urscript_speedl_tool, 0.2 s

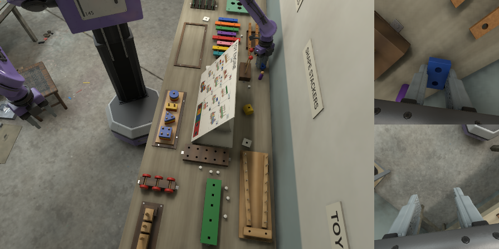R -517 708 426, 0 100 0, 66 0 76, 56. L 424 922 919, 10 98 -16, 86 0 51, 31. Base. Camera 950, 1 87 50, 100 -1 0

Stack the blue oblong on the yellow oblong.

speedl(in_tool([0.000, 0.000, 0.000, 0.00, 0.00, 0.00]), a=5) # right
rq_move(104) # right
speedl(in_tool([-0.050, -0.024, -0.217, -0.03, 0.00, -0.10]), a=5) # left
rq_move(199) # left
set_base([0.000, 0.000, 0.00])
